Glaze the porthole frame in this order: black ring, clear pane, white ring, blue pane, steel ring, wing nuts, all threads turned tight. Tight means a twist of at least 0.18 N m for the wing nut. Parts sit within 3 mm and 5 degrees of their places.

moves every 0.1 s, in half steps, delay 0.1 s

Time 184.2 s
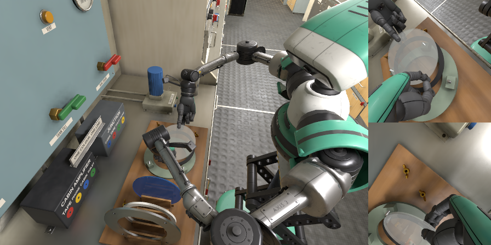C542 R503657421485542411508591542000t517540623i523555625m506554625r490540558l478541553e580607500 L492665372496596473484473405000t533422594i529390621m506460564r490462559l478462554e530609292

R500498500 L500498500
R501486497504500500500 L501486497
R500470493511500498500t503536479r500502499 L499470494
R499460491515500498500 L499456498498500501500i500501500
R501456490517500497500 L501448509494500501500i500501500
R503446493521500496500 L502444520491500501500e485472521
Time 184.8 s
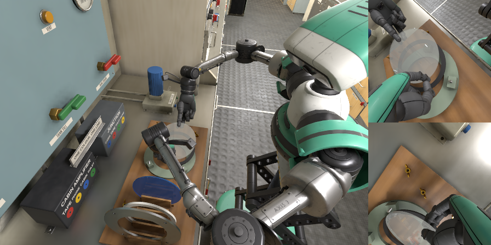C542 R503654421485547413508588546000t517540623i523555625m506553624r490542556l478542551e578605499 L492662372496596473484472405000t533422594i529389621m506460564r490462559l478462554e530607292

R503432498525500494500 L502442527489500502500e481468530
R505420509527500495500 L503444528489500502500
R509416518527498495500t502537479m499483490r500501499 L503444528489500502500
R514426543524498497500 L503448524489500502500
R522444566519500496500 L505452523492500502500
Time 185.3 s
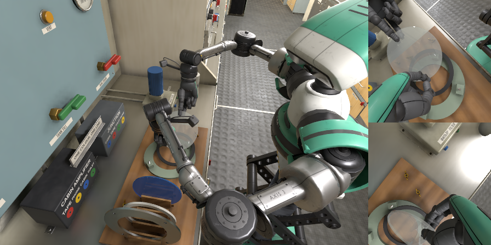C542 R504639421487564424511577563000t517540623i522555625m506553624r490542556l478542551e572594495 L492648377495594465485465408000t533422594i529390621m506460564r490462559l478462554e526601299

R528466588514500496500 L503468517494500501500
R530480596510500497500
R530486599506500499500t501537478
R530486599506500499500e562496533
R530486599506500499500e559496528
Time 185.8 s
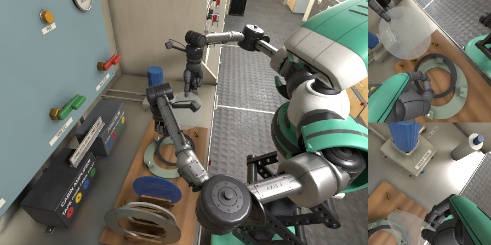C542 R510629441489575434513567573000t516540623i522555625m505553624r490543556l478542551e582591502 L493640381494592460485460410000t533422594i529390621m506460564r490462559l478462554e524598304

R530488599508500498500e559496525
R531488601508500498500e557504521
R531486598507500500500e553504517
R527490587506500499500
R521490569506500499500
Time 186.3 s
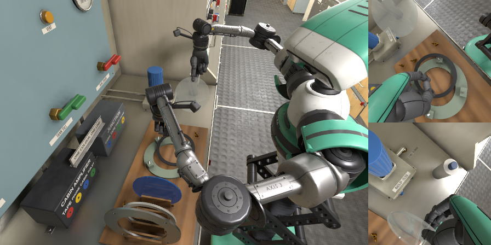C542 R518626469490579439513562577000t516540623i522555625m505553624r490543556l478542551e597590508 L493640381494592460485460410000t533422594i529390621m506460564r490462559l478462554e524598304

R513492541t500537479
R505496516
hold
hold
hold
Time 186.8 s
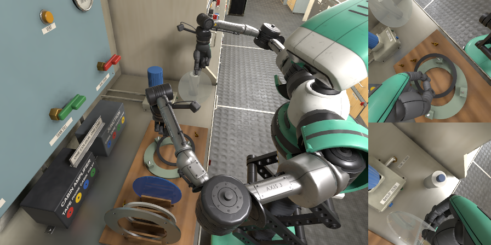C542 R520624479490580441514560579000t515540623i522555625m505553624r490543556l478542551e602591509 L493640381494592460485460410000t533422594i529390621m506460564r490462559l478462554e524598304

Lt500501501
Lt499511513i499501501m500502509
Lt495536528i497502502m499495534r500500502l500500501
Lt489570529i496503502m500469554r500499504l501500502
Lt487569517i496503502m501435548r500498506
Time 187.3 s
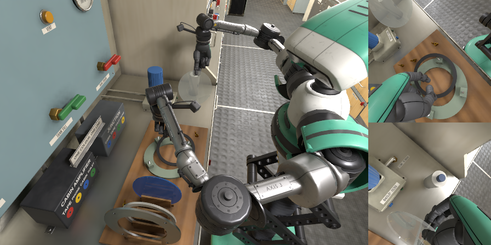C542 R520624478490580441514559579000t515540623i522555625m505553624r490543556l478542551e602591509 L493640381494592460485460410000t532435608i527391622m505462577r490462559l478462554e524598304

Lt487554501m501440525l501499504
Lt492528496r500499503l500499503
Lm500488499
Rt499537478i496477488m500483490 Ll500499501
Lt499496501i500502501m500502500
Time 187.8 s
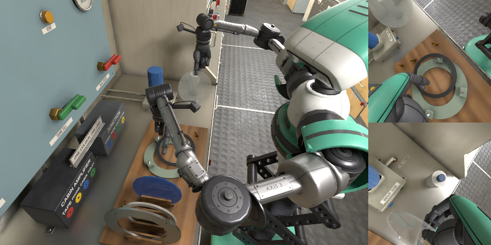C542 R520624478490580441514559579000t515540623i522555625m505553624r490543556l478542551e602591509 L493640381494592460485460410096t516511623i524394624m506395625r490460565l479461559e524598304

L503500512498500501500t499489501i500507501m500508500r500500501
Ri495480490 L508502528494500501500t499486501i500511501m500512500
L510504540489500502500t500488500i500512500m500512500
Rt501537479i495482491m499480489 L511504542489500502500t500490500i500512500m500512500
L510504540489500502500t500488500i500512500m500512500e489488544
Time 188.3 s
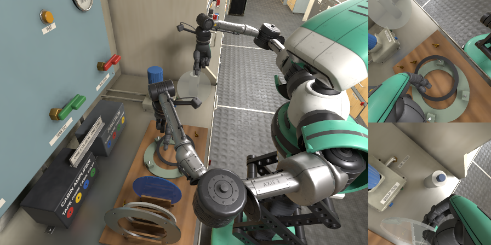C542 R520624478490580441514559579000t513539623i524553625m506555625r490543556l478542551e602591509 L494640385493590457485457411077t515498625i523406625m506406625r490460566l478461559e522597309

L510504540489500502500t500486500i500512500m500512500
Rt502537479m499479488 L510502540490500503500t500488500i500512500m500512500
L511504542490500503500t500490500i500512500m500512500
L510504540489500502500t500491500i500512500m500512500
L510504540491500501500t500491500i500511500m500510500
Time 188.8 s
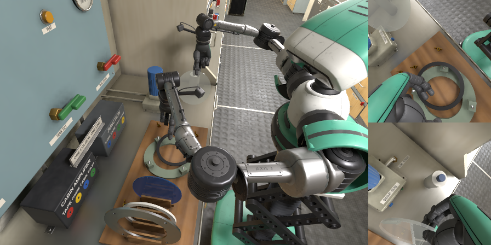C542 R520624478490580441514559579000t513539623i524552625m506555625r490543556l478542551e602591509 L496641395492586449486448416040t515480625i523425625m506425625r490460566l479461559e520595321

L510504540491500501500t501492498i500504499m500504499r500499499
L510504540490502503500t500500499i500501500m500501500r500499500
Rt503537479m498479487 L511508538490502503500t500499500i500501500m500501500
L510510536492500502500t501484495i499510498m500509497r500500498l500500499
L509514534491500501500t500501501i500501500m500501500r500501500l501500500
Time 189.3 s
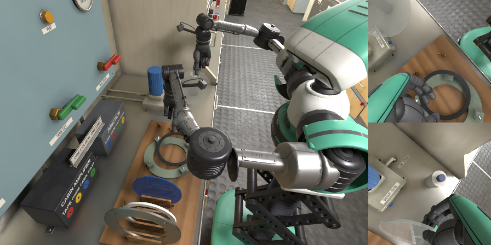C542 R520624478490580441514559579000t513539623i524552624m506555625r490543556l478542551e602591509 L499642405490581442486441421023t515472624i523434625m506434625r490459566l479461559e519594335

L509514534491500501500t500498500i500501500m500501500e507496550
L509518534492500502500t499507502i501496501m500497502r500500501l500500501
L510518532492500502500
L508520528492500502500
Rt504537479 L507522526494500501500
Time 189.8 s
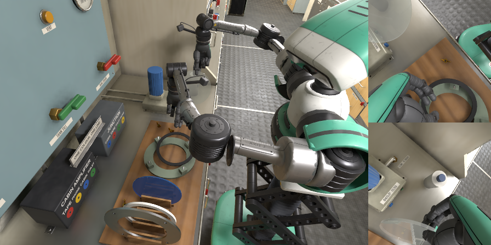C542 R520625478490580441514559579000t513539623i524552625m506555625r490543556l478542551e602591509 L501646413490576436487435425017t515469624i524437625m506436625r490460566l479461560e521594347

L506524525494500501500
L507524524494500501500
L506524522494500501500
L508524521494502501500
L507526519494502501500
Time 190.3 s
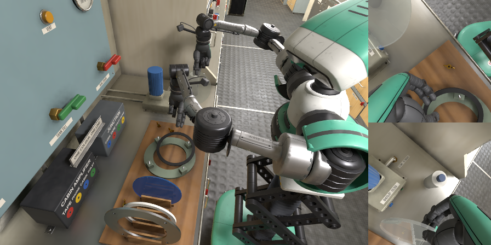C542 R520624478490580441514559579000t514539623i524552625m506555625r490543556l478542551e602591509 L502652420489571431488430430019t515470624i524436625m506436625r490460566l478461560e524597357

L505524520494500501500
L503516512
Rt505537479 L503508505
hold
hold
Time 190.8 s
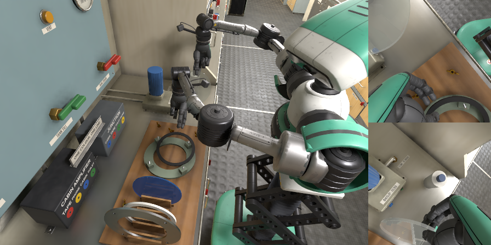C542 R520625479490580441514559579000t514539623i524552625m506555625r490543556l478542551e602591509 L504657424489568428488427433019t515470624i524436625m506436625r490460566l478461560e527600363

hold
L498508497
L498520492
L497526490
L498524489
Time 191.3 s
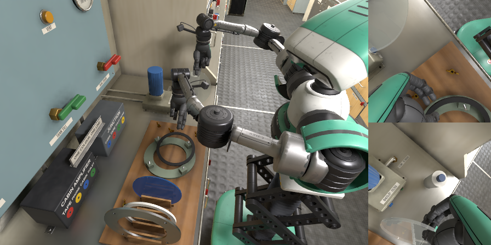C542 R520624478490580441514559579000t514539623i524552625m506555625r490543556l478542551e602591509 L503658423489569428488427432019t515470624i524436625m506436625r490460566l478461560e526601362

L497518488
L498514485
L497508483
L498502485e494512483
L498496489
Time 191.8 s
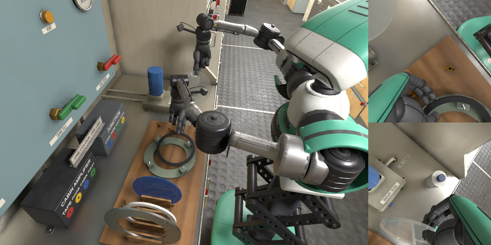C542 R520624478490580441514559579000t514539623i524552625m506555625r490543556l478542551e602591509 L503664420488569428488427432019t515470624i524436625m506436625r490460566l478461560e525603359

L499492494
L501486497
Rt506537478i495481490m499478486 L501482497
L501476495
L499472491
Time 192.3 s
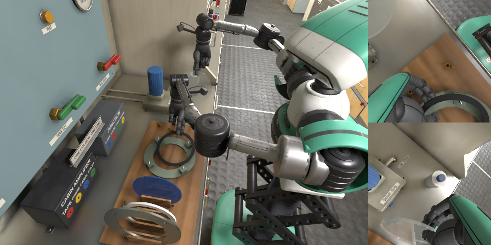C542 R520625478490580441514559579000t514539623i524553625m506555625r490543556l478542551e602591509 L502662418488569428488427432019t515470624i524436625m506436625r490460566l478461560e524603357

Ri497480489m499480488 L498470489e495476491
L498470489
L498470489
L498472489
L498478489
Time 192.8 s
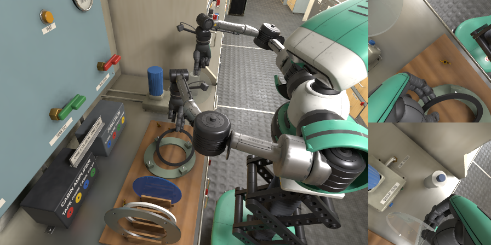C542 R520624478490580441514559579000t516539624i522554625m506553624r490543556l478542551e602591509 L502654416488569428488427432019t515470624i524436625m506436625r490460566l478461560e523599354

L499484491
L501490495
Rt503537478i496479489m499482489
hold
hold
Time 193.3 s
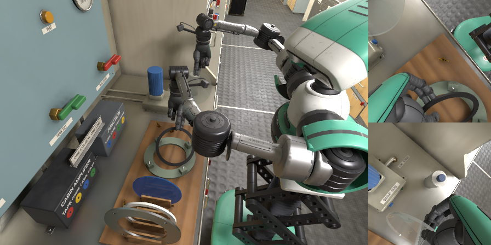C542 R520624478490580441514559579000t516539624i523554625m506553624r490543556l478542551e602591509 L502651414488569428488427432019t515470624i524436625m506436625r490460566l478461560e523597353

Lt500496500i500504500m500505499
Rt503538478i495480490 Lm500505499
Li500505500m500505500
Lt500497500i500505500m500504500
Ri496478489 Lt500497500i500505500m500504500
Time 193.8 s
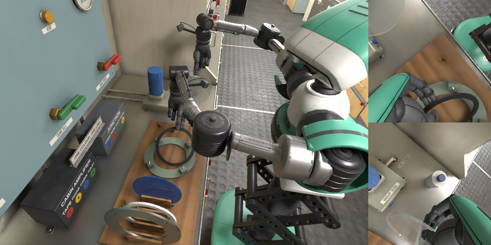C542 R520624478490580441514559579000t515539624i522554625m506553624r490543556l478542551e602591509 L502651414489569428488427432011t515467624i524440625m506441625r490460566l478461560e523597353

Li500505500m500505500
Lt500497500i500505500m500504500
Ri495480490 Lt500497500i500505500m500504500
Lt500498501m500504500
Lt501486495i498507497m500507497r500500499l501500499
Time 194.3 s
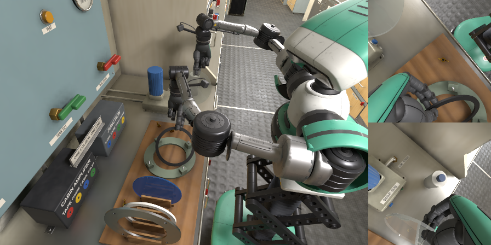C542 R520624478490580441514559579000t515539624i524553625m506553624r490543556l478542551e602591509 L502651414489569428488427432002t515464624i524447626m506446625r490460566l478461560e523597353

Lt504470485i496514493m499513492r500500497l501500497
Lt506459475i494519489m498518487
Lt506461476r500500497l500500497
Lt506461476i493521489m499520487r500500497l500500498
Lt506462477r500500497l500500498
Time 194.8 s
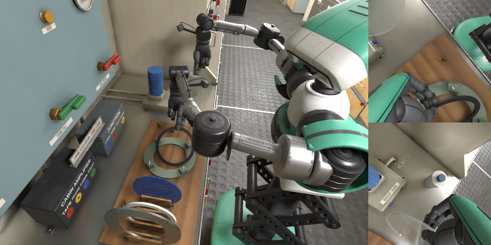C542 R520624478490580441514559579000t515539624i523554625m506553624r490543556l478542551e602591509 L502651414488569428488427432000t515460623i525448625m506448625r490460563l479460557e523597353

Lr500500497l501499498
hold
Lr500499497l500499498
Rt502538478i496479489 L498490497
L496472489504500500500l500500498
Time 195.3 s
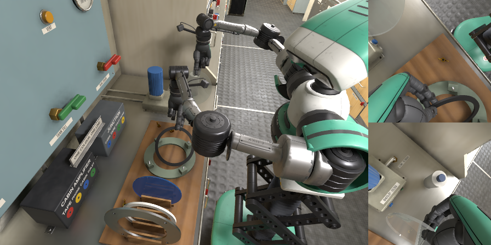C542 R520624478490580441514559579000t515539624i523554625m506553624r490543556l478542551e602591509 L502651414489569428488427432000t515460623i524448625m506448625r491460559l479459554e523597353

L494458478509500499500r499499499l500499498
R502498499 L491454470511498498500
L484458463511498498500
L478462455513500499500r500499499
L477468453515500498500e491488435
